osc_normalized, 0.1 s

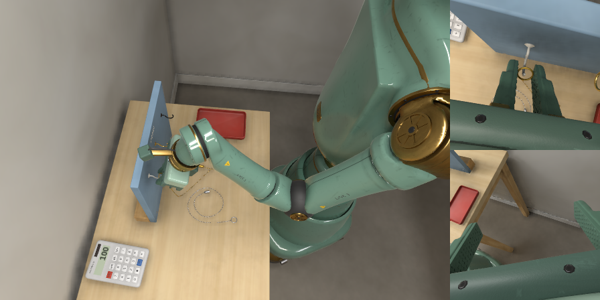R 397 -475 1138, 60 48 -64, 60 -80 -4, 110. L 528 253 999, 47 4 -88, 8 -100 0, 18. Camera 361 545 1710, 3 -48 -88, -99 -14 4

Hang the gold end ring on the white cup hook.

[0.000, 0.000, 0.000, 0.000, 0.000, 0.000, -1.00, 0.004, -0.002, -0.012, -0.002, -0.077, 0.000, 0.77]
